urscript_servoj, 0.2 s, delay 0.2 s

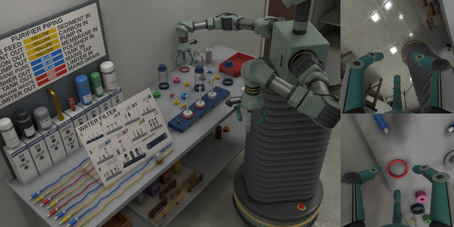R joints 68 59 -70 57 -132 102 58, 520 -560 861, 0 0 -100, 5 100 0, 77, tips 0 -47 146, 40 23 146, -40 23 146. L joints 132 79 -106 115 -126 140 -66, 345 433 1122, 1 0 -100, 64 -77 1, 69, tips 0 43 147, 37 -21 147, -37 -21 147. Torso joints 377. Base. Camera 662 1505 2017, -1 -80 -60, -100 6 -6
servoj([1.1906, 1.0253, -1.2288, 0.9955, -2.2962, 1.7746, 1.0106]) # right
rq_move(117) # right
set_thumb([0.000, -0.047, 0.146]) # right
set_index([0.040, 0.023, 0.146]) # right
set_middle([-0.040, 0.023, 0.146]) # right
servoj([2.3005, 1.3840, -1.8490, 2.0107, -2.2002, 2.4417, -1.1523]) # left
rq_move(131) # left
set_thumb([0.000, 0.043, 0.147]) # left
set_index([0.037, -0.021, 0.147]) # left
set_middle([-0.037, -0.021, 0.147]) # left
set_torso([0.377])
set_base([0.000, 0.000, 0.0000])

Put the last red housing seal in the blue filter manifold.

servoj([1.1077, 0.9789, -1.1996, 0.9174, -2.2621, 1.6733, 1.0162]) # right
rq_move(116) # right
set_thumb([0.000, -0.047, 0.147]) # right
set_index([0.040, 0.024, 0.146]) # right
set_middle([-0.041, 0.024, 0.146]) # right
rq_move(130) # left
set_index([0.037, -0.022, 0.147]) # left
set_middle([-0.037, -0.022, 0.147]) # left
set_base([0.000, 0.000, -0.0001])
